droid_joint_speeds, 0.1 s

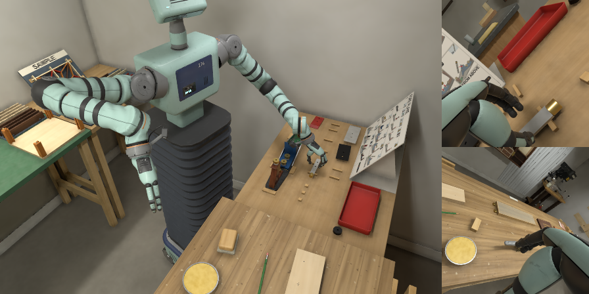R joints 30 114 -28 118 -122 73 -137, 397 -466 420, 0 0 -100, 87 -50 0, 81, tips 13 -10 103, 18 89 104, 3 90 105. L joints 16 38 -30 88 31 -69 70, 476 307 47, 0 0 -100, -97 -26 0, 32, tips 13 -17 104, 20 -62 106, 5 -62 105. Torso joints 431. Base. Camera 972 -768 1081, -55 54 -63, 72 69 -5

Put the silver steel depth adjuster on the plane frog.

[0.00, 0.01, 0.00, 0.00, 0.00, -0.01, 0.00, 0.00, 0.000, 0.000, 0.000, 0.000, 0.000, 0.000, 0.000, 0.000, 0.000, 0.02, -0.12, -0.07, -0.25, -0.19, 0.23, -0.03, 0.60, 0.000, 0.000, 0.000, 0.000, 0.000, 0.000, 0.000, 0.000, 0.000, 0.000, 0.000, 0.000, 0.00]
